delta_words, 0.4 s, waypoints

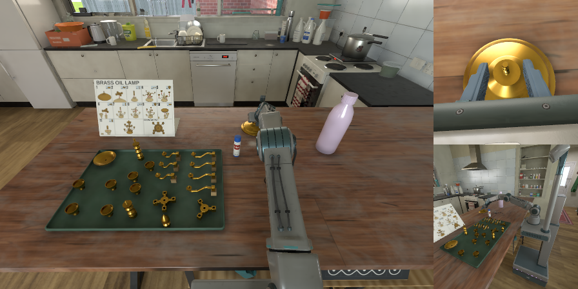R 220 597 913, -2 69 72, 100 0 3, 45. Base. Camera 1543, 0 65 76, 100 0 0

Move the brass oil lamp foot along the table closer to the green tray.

R up 9 close 20 B500500500
